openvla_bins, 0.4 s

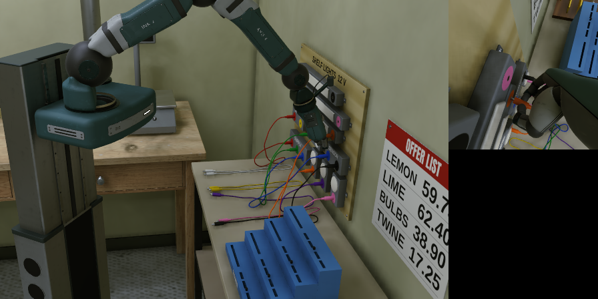R 304 -35 1541, 41 32 86, 8 92 -38, 0, tips 18 36 106, 19 56 107, 7 45 63. Base. Camera 854, 2 -91 -41

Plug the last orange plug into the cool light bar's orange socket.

128 126 124 128 128 128 0 128 128 128 128 128 128 128 128 128 128 128 128
